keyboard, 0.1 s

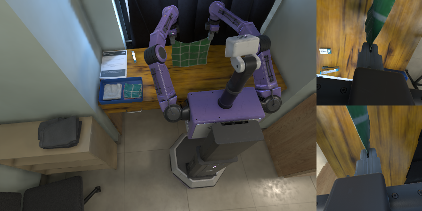R 313 881 979, 3 100 0, -8 0 100, 2. L 59 883 957, 9 100 0, 9 -1 -100, 2. Base. Camera 1179, -4 88 47, 100 4 0

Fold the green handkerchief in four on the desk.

R> x2 L> x2
